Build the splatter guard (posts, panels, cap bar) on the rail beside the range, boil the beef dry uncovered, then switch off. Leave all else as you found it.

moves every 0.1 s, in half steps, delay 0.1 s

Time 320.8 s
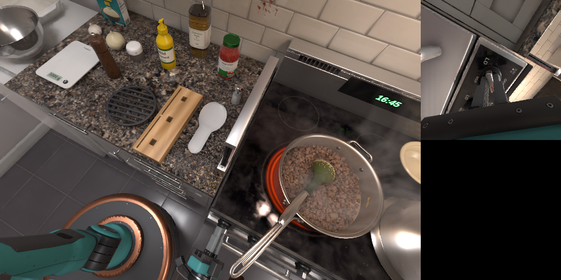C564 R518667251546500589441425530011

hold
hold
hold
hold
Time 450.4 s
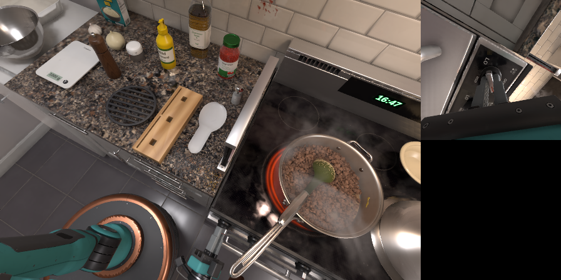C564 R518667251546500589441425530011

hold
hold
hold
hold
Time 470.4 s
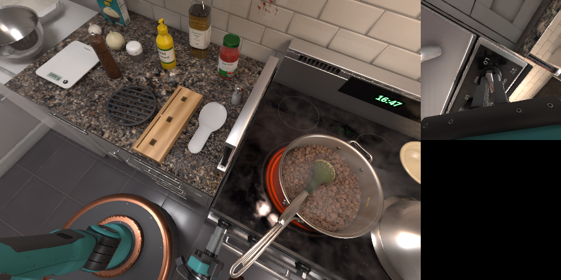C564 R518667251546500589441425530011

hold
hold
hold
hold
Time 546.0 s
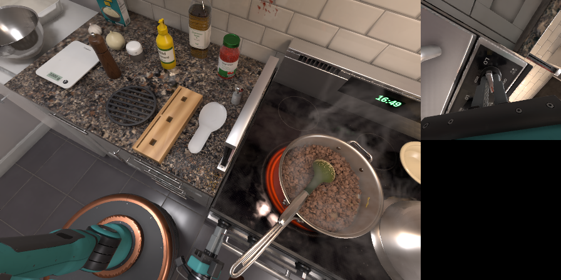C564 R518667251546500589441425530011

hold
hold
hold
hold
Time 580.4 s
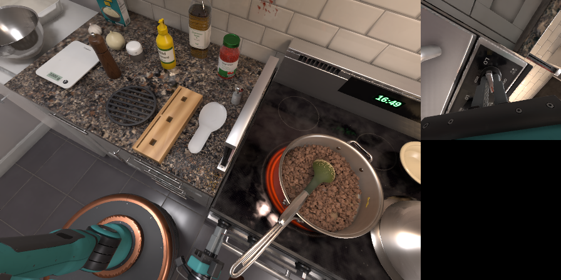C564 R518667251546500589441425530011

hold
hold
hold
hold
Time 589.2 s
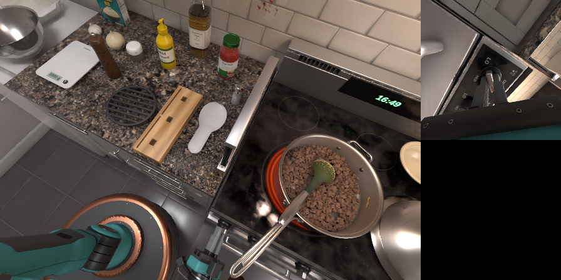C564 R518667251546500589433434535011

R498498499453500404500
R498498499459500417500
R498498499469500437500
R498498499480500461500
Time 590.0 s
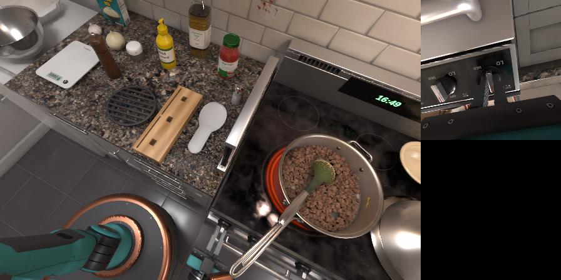C564 R518667251546500589411500546011

hold
R498498499500500500500
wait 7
R498498499500500500529
R498498499499500497500
hold
hold
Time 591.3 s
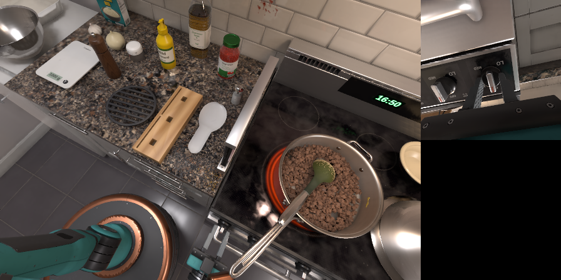C564 R518667251546500589411501546040

hold
hold
R496498495
R489498482
R479498463
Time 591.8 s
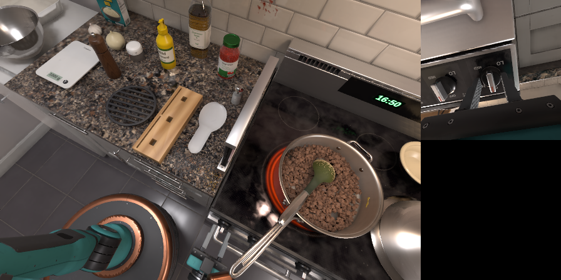C564 R518667251546500589411501546040

R468498438
R457496418
R451498408
R451498408
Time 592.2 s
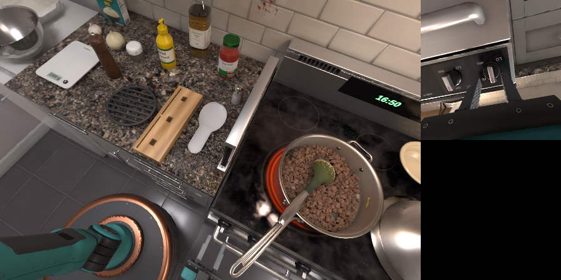C564 R513667241546500589411501546040

R458498424
R468498443
R480498466
hold
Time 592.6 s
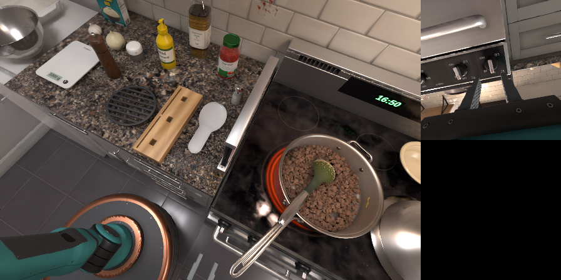C564 R507667230546500589411501546040

hold
hold
hold
hold
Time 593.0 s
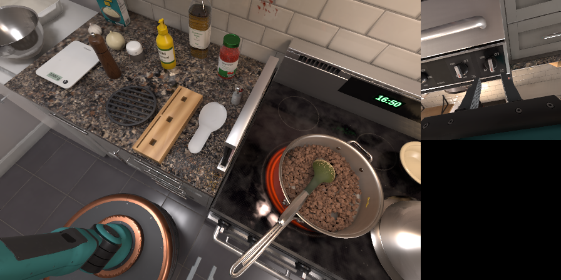C564 R506667228546500589411501546040

hold
hold
hold
hold
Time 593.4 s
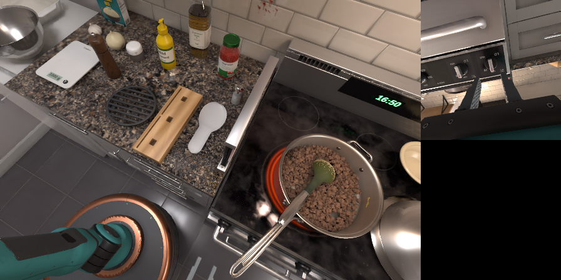C564 R507667228546500589411501546040

hold
hold
hold
hold
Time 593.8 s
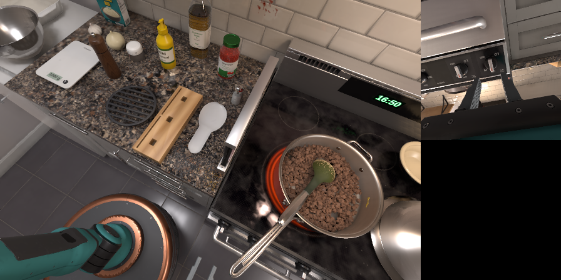C564 R507667228546500589411501546040

done
